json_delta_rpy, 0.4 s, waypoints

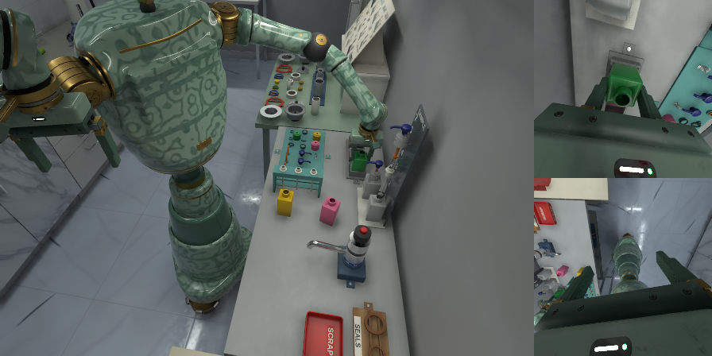R 278 -361 522, 0 0 -100, -72 -69 -1, 110. L 506 448 80, 0 1 -100, -87 -49 0, 49. Base. Camera 782 -453 880, -44 53 -72, 78 63 -1

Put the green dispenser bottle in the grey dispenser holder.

{"right": {"position": {"x": 0.5, "y": 0.3, "z": -0.1}}, "left": {"position": {"x": 0.5, "y": 0.0, "z": -0.4}, "rotation": {"roll": -0.1, "pitch": 0.6, "yaw": 0.0}, "grip": 0.60}}
